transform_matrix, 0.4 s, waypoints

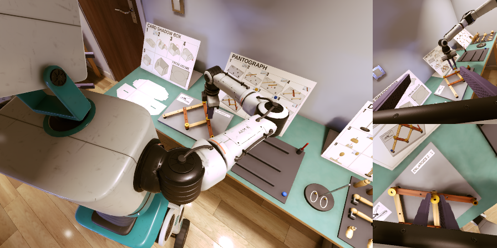R 508 -206 91, 0 0 -100, -91 -41 0, 21. L 355 251 393, 49 -85 -19, -85 -42 -32, 128. Base. Camera -57 -305 835, 52 22 -82, 32 -95 -4
right matrix: 0.409 -0.912 -0.001 0.508 -0.912 -0.409 -0.002 -0.206 0.002 0.002 -1.000 0.091; gripper: 0.021
left matrix: -0.191 -0.850 0.492 0.355 -0.315 -0.422 -0.850 0.251 0.930 -0.317 -0.187 0.393; gripper: 0.128
base: 0.000 0.000 0.000

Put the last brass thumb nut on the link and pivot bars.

right matrix: 0.804 -0.594 0.001 0.517 -0.594 -0.804 0.004 -0.145 -0.002 -0.004 -1.000 0.098; gripper: 0.013
left matrix: -0.190 -0.848 0.494 0.355 -0.315 -0.424 -0.849 0.251 0.930 -0.317 -0.187 0.393
